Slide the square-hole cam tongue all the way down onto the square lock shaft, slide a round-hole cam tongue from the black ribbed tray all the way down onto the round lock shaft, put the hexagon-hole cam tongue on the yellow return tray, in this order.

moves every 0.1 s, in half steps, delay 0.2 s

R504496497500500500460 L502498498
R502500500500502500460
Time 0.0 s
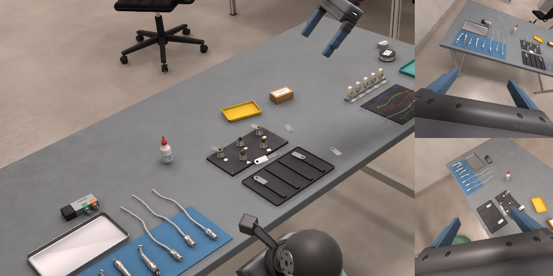C535 R547669583437576484472497596110e692673630 L494696431455566560577495564110e553717291

R498504502500504500460
R493510507500508498460
R490516514499512496461
R485526521499518494500
R480534526497524494500
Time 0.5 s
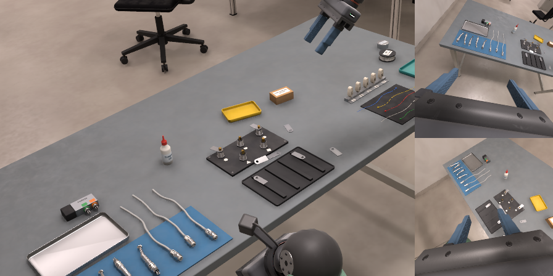C535 R546670584437577485474498597060e692672630 L494696431455566560577495564110e553717291

R475542531497528494500
R472550537497534492500
R468554540496536490500
R468556540496536490500
R468558540498536490500
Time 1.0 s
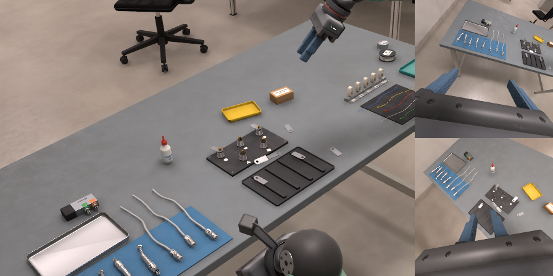C535 R539682593441581498500502600031e690665628 L494696431455566560577495564110e553717291

R469564542498538490500
R470568540496536490500 L504496497
R471574542496536490500e438492515
R470580540497536492500
R470586540499536492500
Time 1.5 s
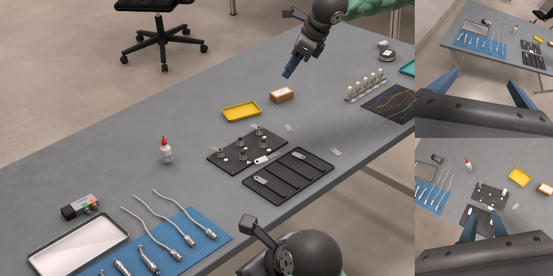C535 R530699604450586513532504595031e681656628 L494696431455566560577495564110e553717291

R472590539498536490500
R470594540496536490500
R472592537497536492500
R474590535497534492500
R477582530499528492500
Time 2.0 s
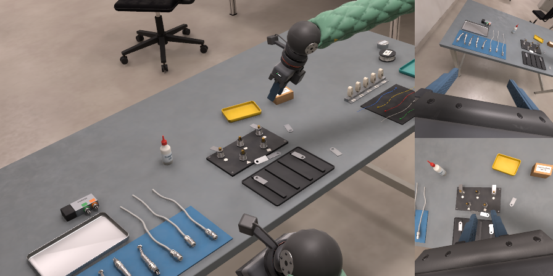C535 R521723615464590524561503579031e665657633 L494696431455566560577495564110e553717291

R480570526499524494500
R485554519499518496500
R491542516499514496500
R495528509500508498500
R499516504
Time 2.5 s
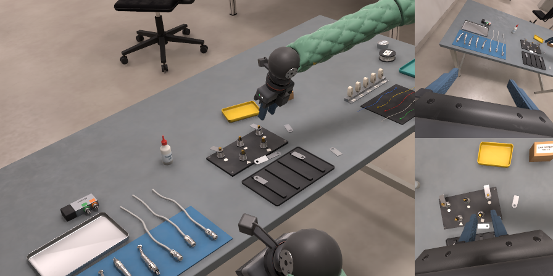C535 R516743622475592529577501564031e651667638 L494696431455566560577495564110e553717291

R500504500
hold
hold
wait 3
R506492497
hold
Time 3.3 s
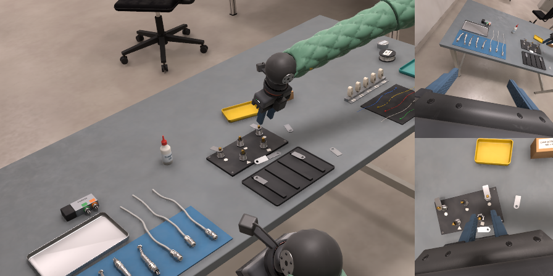C535 R515747623477593529578500562031e648670639 L494696431455566560577495564110e553717291

hold
hold
hold
R499500506
R495504515
R487512531
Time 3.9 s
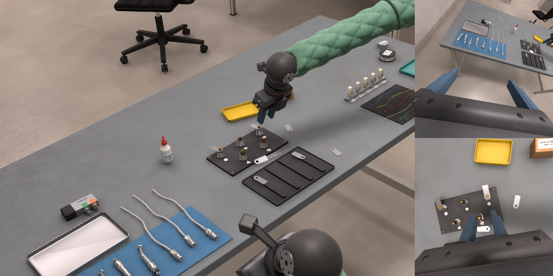C535 R515746623476593529578500562031e648669639 L494696431455566560577495564110e553717291

R481518544
R477530553
R477538553
R479548544500498500500
R483548533
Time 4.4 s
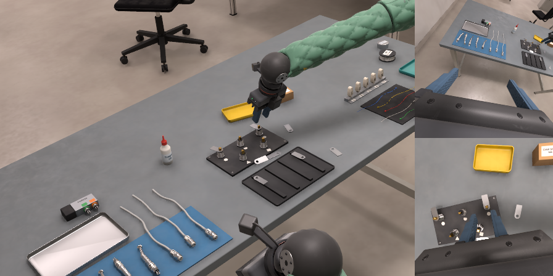C535 R511751632477593529578500562031e646673640 L494696431455566560577495564110e553717291

R491540520
R495530509
R498516502
R500506500
hold
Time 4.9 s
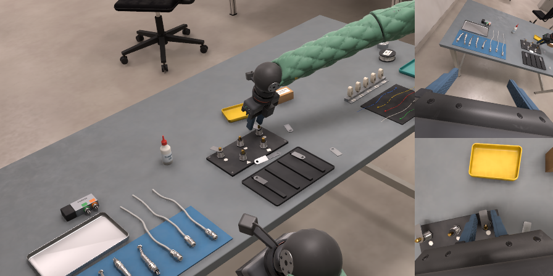C535 R507763640477593529578500563031e642680641 L494696431455566560577495564110e553717291

hold
R502496498500500500469
hold
hold
hold
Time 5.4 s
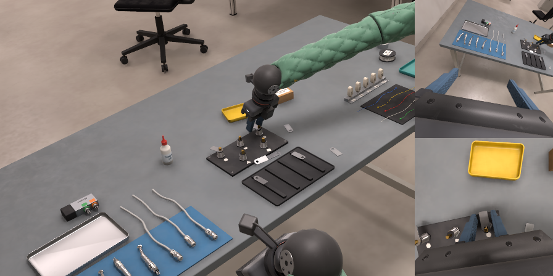C535 R506764640477593529578500563027e641681641 L494696431455566560577495564110e553717291

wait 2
R502492498502500502500
R502488498505500503500
R502478498505500505500
R504470497505502505500
R503464495507504505500
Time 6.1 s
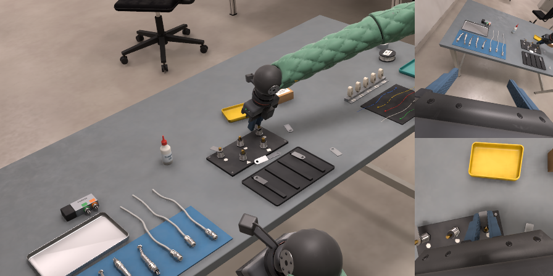C535 R506764641476592530578500563017e641680641 L494696431455566560577495564110e553717291

R505462491507506505500
R507462484507510503500
R508464478505516503500
R509472470502522502500
R512480463500528500500
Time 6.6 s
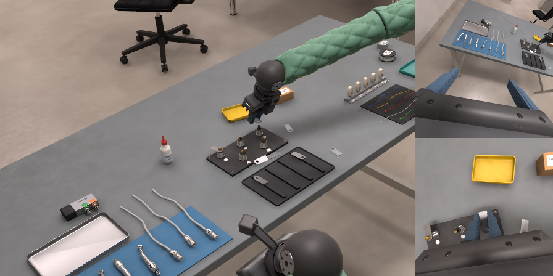C535 R507757639473590536580500560017e643677640 L494696431455566560577495564110e553717290

R515494459500530500500
R513502459502530500500
R512510463502528500500
R511516468500524500500
R510518476500518500500
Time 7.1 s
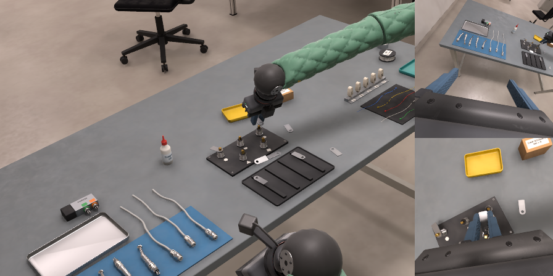C535 R509753630482589543592500539017e639683642 L494696431455566560577495564110e553717291

R509518482500512500500
R506514489500506500500
R503512493500504500500
R501508496
hold
